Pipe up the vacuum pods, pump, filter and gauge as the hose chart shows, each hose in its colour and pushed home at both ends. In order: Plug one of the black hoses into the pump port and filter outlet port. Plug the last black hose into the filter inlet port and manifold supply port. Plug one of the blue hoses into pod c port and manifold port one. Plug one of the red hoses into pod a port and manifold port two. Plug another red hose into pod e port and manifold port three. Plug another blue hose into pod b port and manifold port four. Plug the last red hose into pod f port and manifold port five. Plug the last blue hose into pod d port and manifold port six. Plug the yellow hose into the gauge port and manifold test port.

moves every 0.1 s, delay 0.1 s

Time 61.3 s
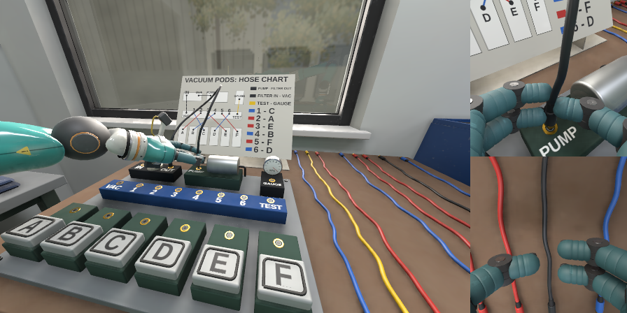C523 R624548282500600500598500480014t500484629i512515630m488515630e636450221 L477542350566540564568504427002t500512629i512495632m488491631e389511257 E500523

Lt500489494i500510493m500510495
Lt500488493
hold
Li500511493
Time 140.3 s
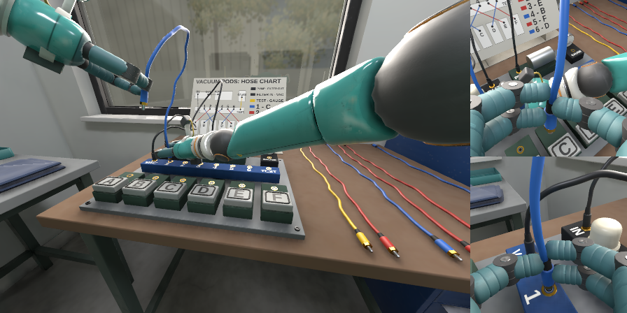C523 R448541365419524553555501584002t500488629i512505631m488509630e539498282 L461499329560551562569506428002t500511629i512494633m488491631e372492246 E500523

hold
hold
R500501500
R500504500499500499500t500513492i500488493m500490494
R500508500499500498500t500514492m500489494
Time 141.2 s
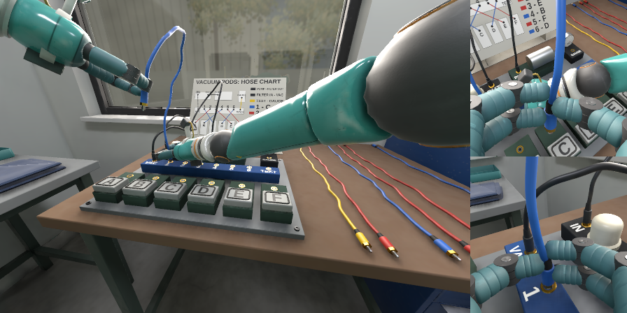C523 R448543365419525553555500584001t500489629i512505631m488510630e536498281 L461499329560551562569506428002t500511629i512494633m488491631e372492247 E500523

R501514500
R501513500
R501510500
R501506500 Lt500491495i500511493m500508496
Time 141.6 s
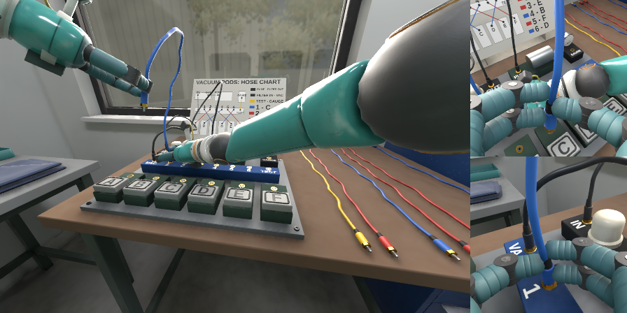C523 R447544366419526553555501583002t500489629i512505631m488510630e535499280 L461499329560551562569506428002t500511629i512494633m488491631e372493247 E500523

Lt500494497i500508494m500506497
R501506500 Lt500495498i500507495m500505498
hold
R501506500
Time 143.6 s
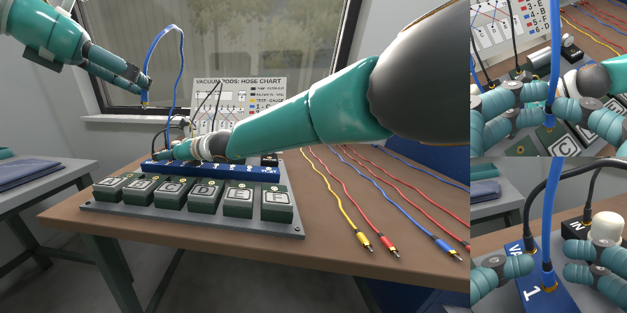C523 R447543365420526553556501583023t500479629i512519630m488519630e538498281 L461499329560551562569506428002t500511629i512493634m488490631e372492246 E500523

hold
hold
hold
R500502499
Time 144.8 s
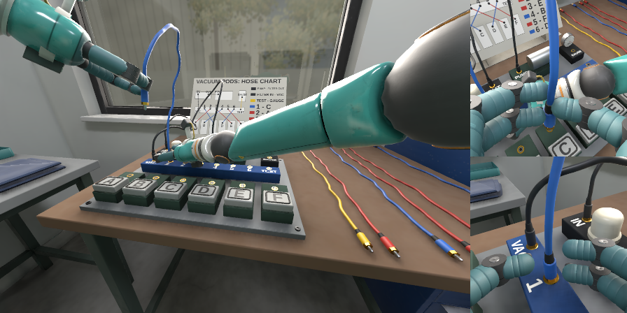C523 R450543363420527554556501583022t500480629i512519630m488519631e542499282 L461499329560551562569506428002t500511629i512493634m488490631e372492246 E500523

R528480481 L501501500
R531476481499500499500 L502514503502500497500
R533474482498500498500t500502500i500499500m500498500e549496497 L505533508506500493500
R535475485497500496500t500503499e545481500 L508545511508500491500
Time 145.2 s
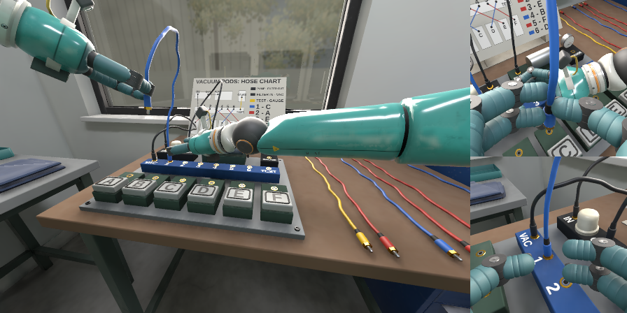C523 R463534355421528554557500582022t500480629i512519630m488519631e566505281 L461503330561548563569506428002t500511629i512493634m488490631e372494246 E500523

R537476488495501493500t500501500m500499500e542468503 L509547511509500491500i500508494m500506497
R539479491492502490500t500502499i500498499m500498499e537456505 L508544510508499493500m500505497
R541484494490503488500t500507497i500494497m500494497e531447505 L507541509506499494500
R542485496490503486500t500500501i500499500m500499500 L506535508504500495500
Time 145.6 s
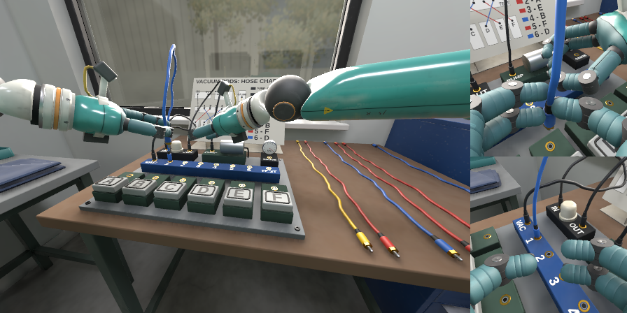C523 R480524351426541554559500581018t500482629i512518630m488517630e584494281 L465521335566532568570506429002t500511629i512493634m488490631e377511240 E500523

R543486497489503485500t500501500i500499500m500499500 L506533507503500497500
R543487498488503485500t500498502i500501502m500501502 L505530506
R544486499488504484500t500502499i500499500m500498500 L505528505
R543487498489504485500t500500501i500500501m500500501 L503518504
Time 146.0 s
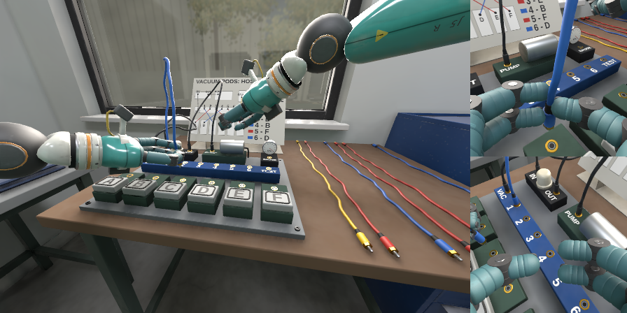C523 R499519349440564549563499577015t500484629i512516630m488515630e594471281 L468535338567527569570505429002t500511628i512493633m488490631e381519239 E500523

R541488498489504486500 L501508502
R540491497489506487500i500500501
R537494497489508489500m500501500
R535499496489510491500
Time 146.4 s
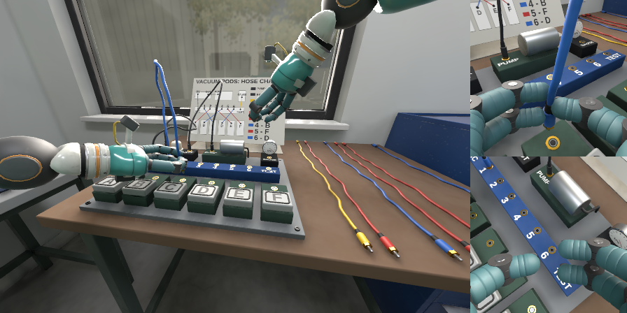C523 R517515348459581542569498572014t500484630i512516631m488515631e599459278 L468538339567527569570505429002t500511628i512493633m488490631e383520239 E500523

R532503494490512493500
R530507494491514495500
R529510493491516497500
R528510493491516498500
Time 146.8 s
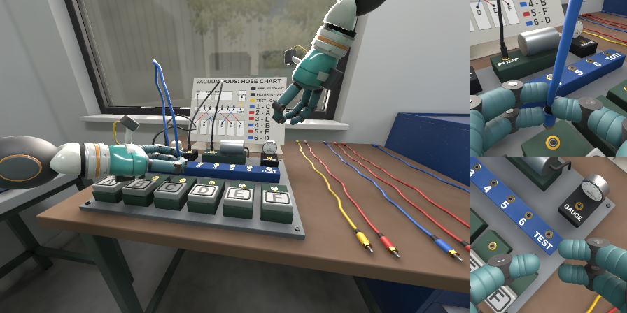C523 R531517345473589536582502558014t500484630i512516631m488515631e601456276 L468538338567527569570505429002t500511628i512493633m488490631e383520239 E500523

R527510492491516497500
R528511492491516497500e504495496
R527510493491516498500
R527509493491516498500
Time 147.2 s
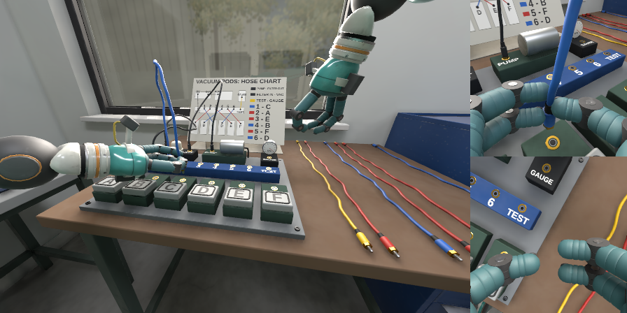C523 R544522342484595528593505536014t500484630i512516631m488515631e604455273 L468538338567527569570505429002t500511628i512493633m488490631e383520239 E500523

R528511492491516497500
R529511493491516497500
R528511493491516497500
R528510493491516497500
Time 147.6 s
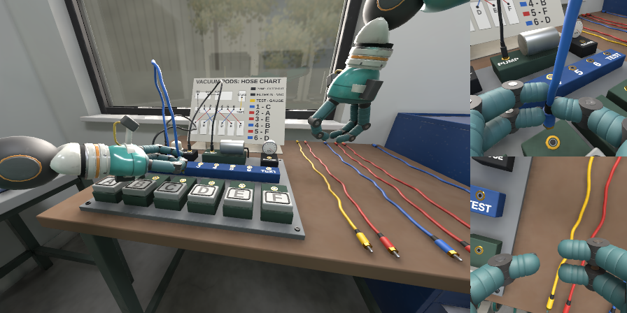C523 R556526338493598518599505512014t500484630i512516631m488515631e607455272 L468538338567527569570505429002t500511628i512493633m488490631e383520239 E500523

R527510493491516498500
R525513493492514498500
R523517494492513498500
R518522496494510498500
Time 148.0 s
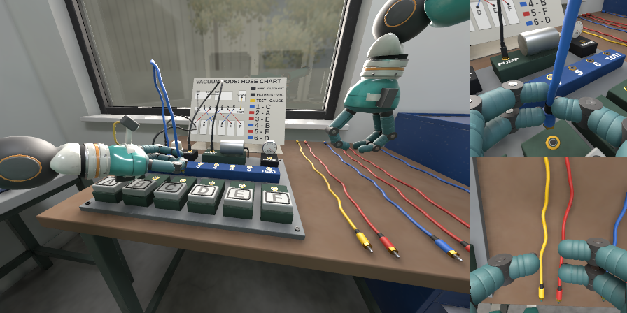C523 R567532335498600507599502489014t500484630i512516631m488515631e608456271 L468538338567527569570505429002t500511628i512493633m488490631e383520239 E500523

R513526497496507499500
R508531498497505499500
R504536498
R501528499
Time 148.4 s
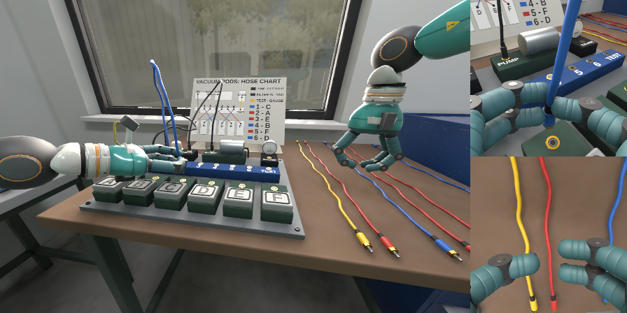C523 R573544334500600500598500478014t500484630i512516631m488515631e608462272 L468538338567527569570505429002t500511628i512493633m488490631e383520239 E500523

hold
hold
hold
hold
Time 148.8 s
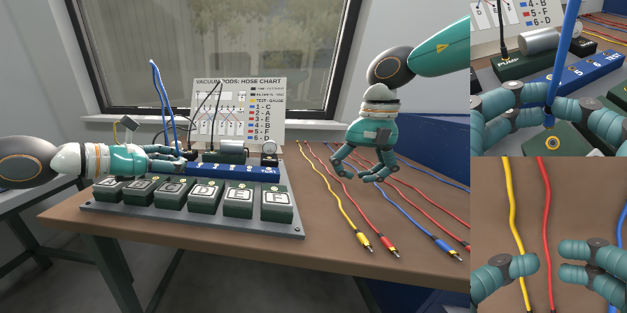C523 R573549333500600500598500479014t500484630i512516631m488515631e608466273 L468538338567527569570505429002t500511628i512493633m488490631e383520239 E500523

hold
hold
R500499501
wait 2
L501502499497500502500
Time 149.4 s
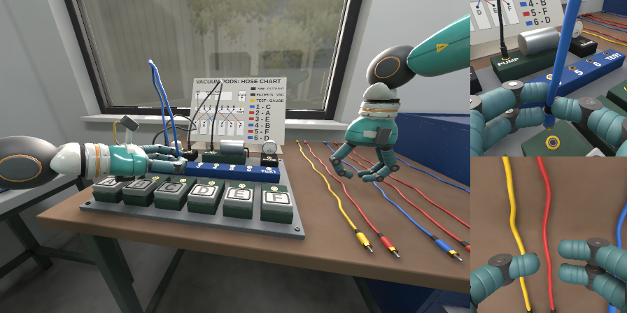C523 R573549334500600500598500479014t500484630i512516631m488515631e607466273 L468538338567527569570505429002t500511628i512494633m488490631e383520239 E500523

L501504498494500504500
L502504498493500505500
L501504498494500505500
L501504499
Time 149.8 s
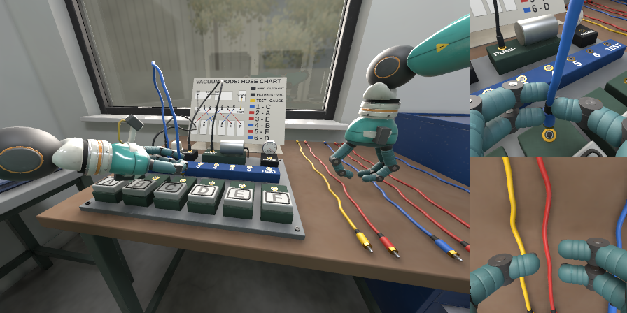C523 R573549334500600500598500479014t500484630i512516631m488515631e607466273 L469540338565536566570504429002t500511628i512494633m488490631e383520240 E500523

L500505499499500502500
L500507500
L500507500
L500505500
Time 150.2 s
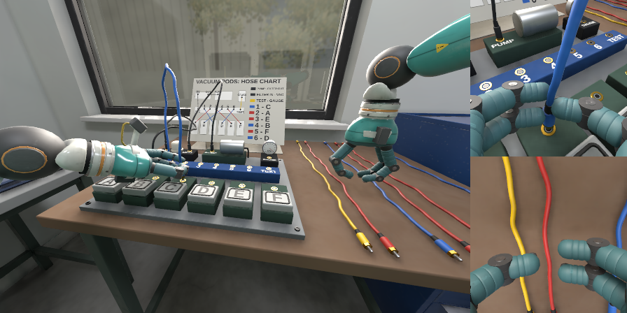C523 R573549334500600500598500479014t500484630i512516631m488515631e607466273 L469542337564539566570505429002t500511628i512494633m488490631e384520241 E500523

Lm500506497
Lt500494498i500509494m500507497
Lt500493497i500510493m500508496
Lt500492496m500509496
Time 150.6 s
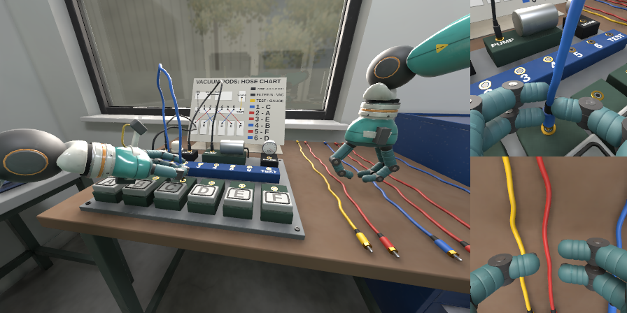C523 R573549334500600500598500479014t500484630i512516631m488515631e607466273 L469543337564539566570505429002t500511628i512494633m488490631e384521241 E500523

Lt500491495i500511492m500510495
Lt500490495i500512492m500511495
L500504500499500499500t500488493i500513490m500512493
L500508500499499498500t500487493i500514490m500513493
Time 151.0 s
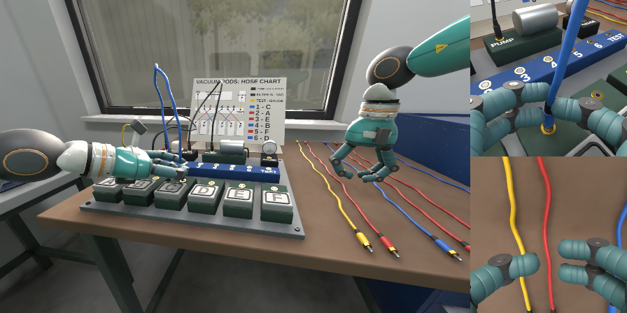C523 R573549334500600500598500479014t500484630i512516631m488515631e607466273 L469543337564539566570505429002t500511628i512494633m488490631e384521241 E500523

L500512500
L500515499
L499517499
L499520499
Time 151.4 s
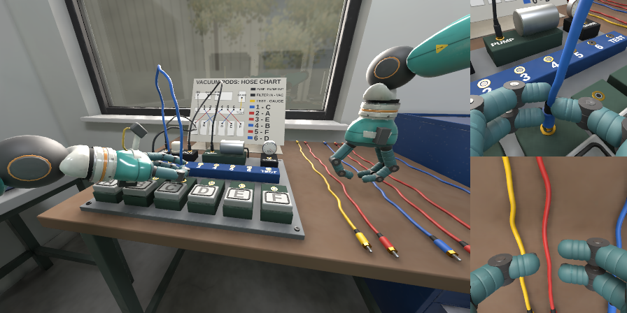C523 R573549334500600500598500479014t500484630i512516631m488515631e607466273 L469544338565537567571504429001t500511628i512495633m488490631e384522241 E500523

L499519499
L499518499
L499517499
L499513499
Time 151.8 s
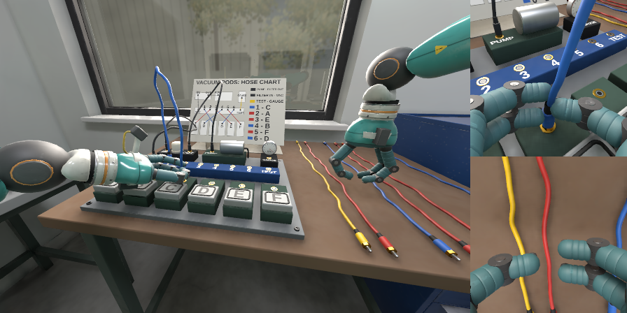C523 R573549334500600500598500479014t500484630i512516631m488515631e607466273 L469545338565536567571504429001t500510628i512495633m488489630e385522241 E500523

L499510500
hold
hold
hold
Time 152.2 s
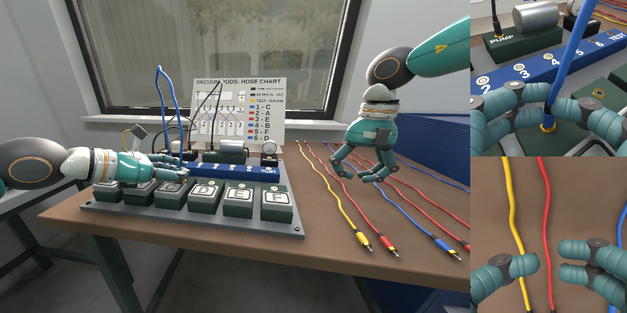C523 R573549334500600500598500479014t500484630i512516631m488515631e607466273 L469545338565537566571503429001t500510628i512495633m488489631e384522240 E500523

hold
L500505500499500500500
L500500500500500500500
L501499500
Lt500488493i500513490
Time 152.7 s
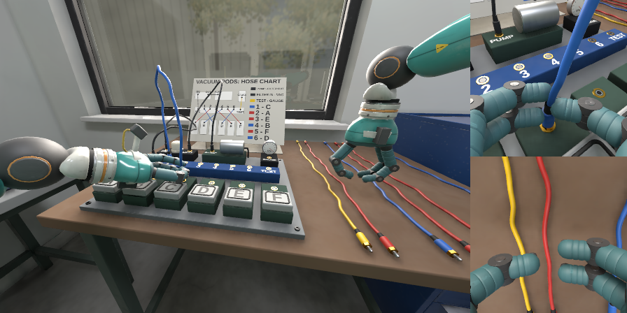C523 R573549334500600500598500479014t500484630i512516631m488515631e607466273 L469545338565538566571503429001t500510628i512495633m488490631e384522240 E500523

Lt500493496i500507493m500508495
Lt500502499i500495496m500499498
Lt500509502i500487498m500492500
Lt500510503i500487498m500491500
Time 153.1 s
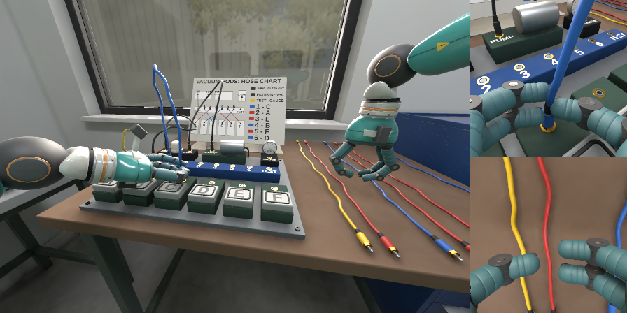C523 R573548334500600501598500479014t500484630i512516631m488515631e608465272 L469544337565537566571503429002t500511628i512493632m488489630e385522240 E500523

Lt500509502m500492501
Lt500504500i500496500m500496500
Lt500501500m500499500
hold
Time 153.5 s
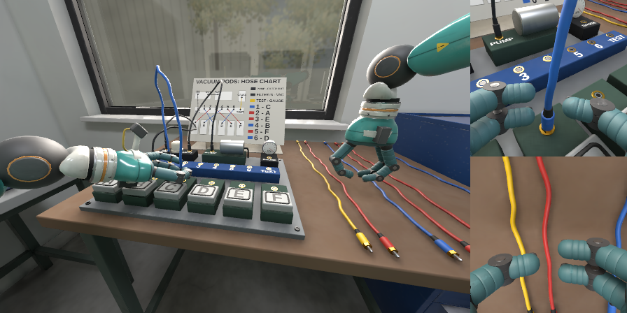C523 R573548334500600500598500479014t500484630i512516631m488515631e607465273 L469544338565537567571503429023t500521630i512481630m488481631e385522240 E500523

hold
hold
hold
hold
L499502500
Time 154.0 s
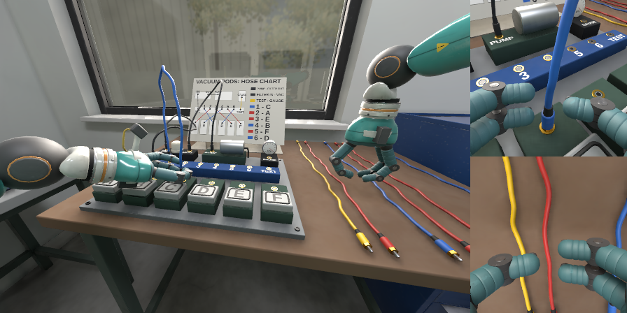C523 R573548334500600500598500479014t500484630i512516631m488515631e607465273 L469544338565537567571503429023t500520630i512481630m488480631e385522240 E500523

hold
hold
hold
R498512499e497503503 L491499490
R497523499e495509504 L481497480
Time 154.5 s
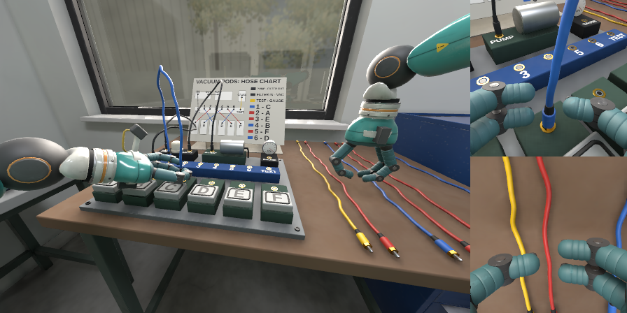C523 R573548334500600500598500479014t500484630i512516631m488515631e607465273 L469545338565537567571503429023t500520630i512481630m488481631e384522240 E500523

R497525499e495513504 L476494475
R499521500500500501500e496511503 L476488476
R500518500e497510502 L479483477499500500500
R501514500 L481475480498500502500
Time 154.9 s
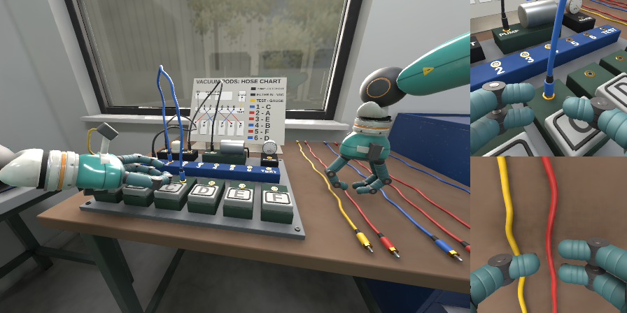C523 R572558333500600500598500479014t500484630i512516631m488515631e605470274 L460542328565537567571503430023t500520630i512481630m488481631e375516230 E500523

R500510500 L485466484496501504500
R500507500t500504500i500495500m500496500 L490460489494501505500
R500504500t500505500m500495500 L496453496493500506500
Ri500495500m500495500 L500449500491500508500
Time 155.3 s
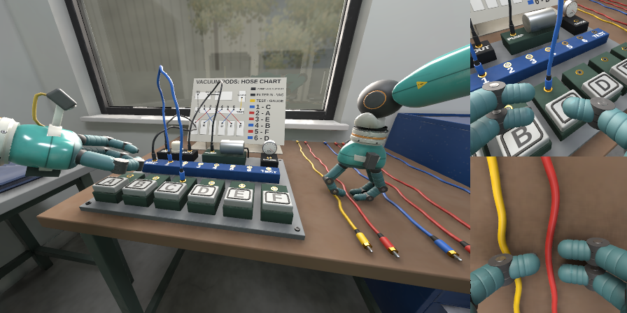C523 R572562334499600500598501479013t500485629i512515631m488515631e605472275 L453528321563544564570503429023t500520630i512481630m488481631e367503227 E500523

Rt500504500i500495500m500495500 L504447503491500508500
Rt500504500i500495500m500495500 L506447505492500507500
Rt500504500i500495500m500495500 L507447507494500506500
Rt500499500i500495500m500495500 L508448508495500505500
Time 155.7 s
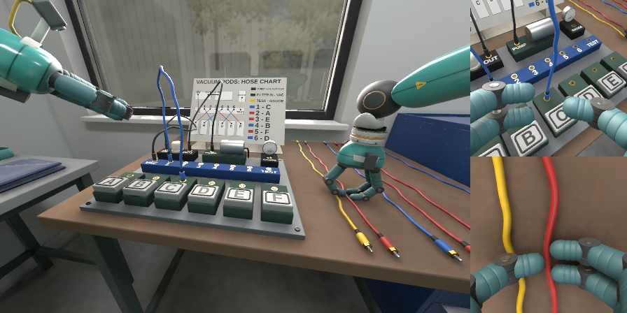C523 R571562334499600500598501479003t500488630i512509631m488509631e605472275 L454507321557558558570502429023t500520630i512481630m488481631e366488238 E500523

Ri500495500m500495500 L510449510
Ri500495500m500494500 L512449512498501501500
Ri500495500m500494500 L512450512
Rt500503499i500499499m500499499 L511454511500500500500
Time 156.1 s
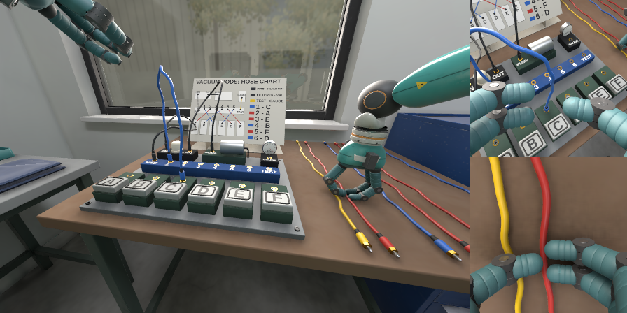C523 R572562334499600500598501479001t500486630i512505631m488505631e605472275 L457485325554564555570502429023t500520630i512481630m488481631e372477251 E500523

Rt500507497i500497497m500497497 L507471507
Rt500509496i500495497m500495497
Rt500509496m500494497 L500500501
hold
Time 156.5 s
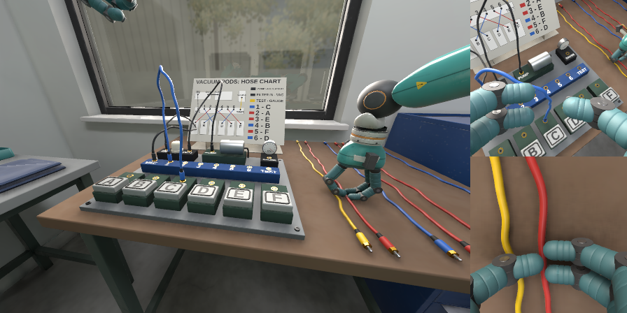C523 R572562334499600500598501479000t500487629i512504630m488504630e605472275 L460472328553564555570502429023t500520630i512481630m488481631e377472258 E500523

Ri500495497m500495497 L501500501
hold
L501500501
L501499502
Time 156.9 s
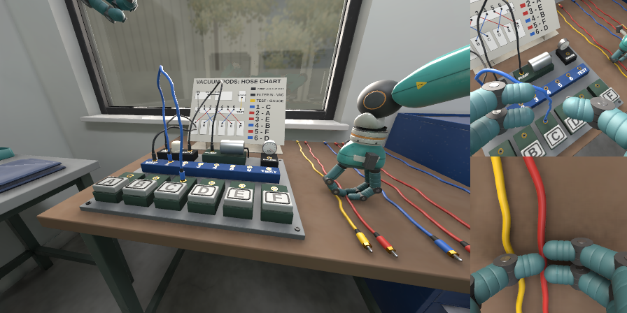C523 R571562334499600500598501479000t500488629i512504630m488503631e605472275 L461472329554564555570502429023t500520630i512481630m488481631e377472258 E500523

hold
hold
hold
R501501499
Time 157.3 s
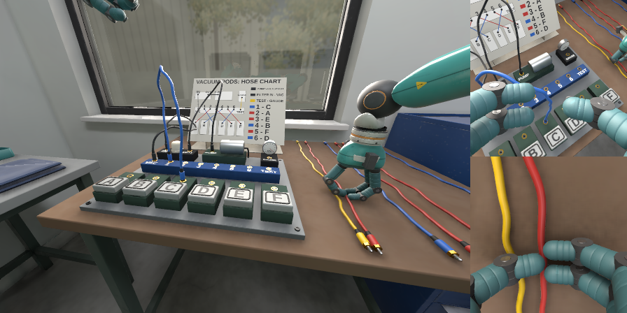C523 R571562334499600500598501479000t500488629i512504630m488503630e605472275 L461472329554564555570502429023t500520630i512481630m488481631e377472259 E500523

R501488499
R500474500501500500500
R500466501503499501500i500494497
R501468500504498502500 L504500499t500501500i500499500m500499500
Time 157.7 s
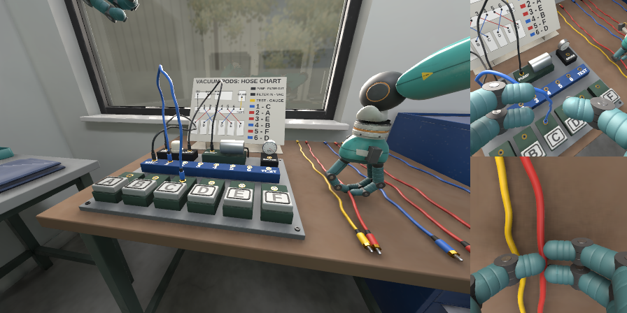C523 R571557334499600501598501479000t500488630i512504631m488503631e606469274 L461471329554564555570502429023t500520630i512481630m488481631e377472259 E500523

R503469501507497503500 L523502501499501497500
R504471501509497504500 L543502503499503495500
R506471502511496506500 L554502504499504494500i500499500
R506472501513495507500 L555500504499503494500
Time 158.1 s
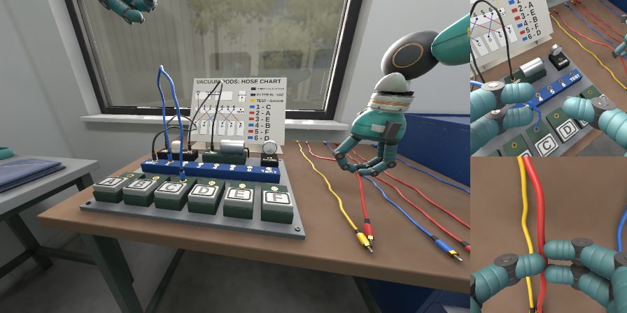C523 R572543334495599511598507483000t500489630i512504631m488504631e613462268 L470472329557563553569499427024t500521630i512480631m488480631e382473264 E500523

R506471501515494507500 L554501503499503494500
R506471501515494506500 L554501502500503494500
R506472503515494506500 L555502503500503494500
R505472504515494505500 L554503503499503494500
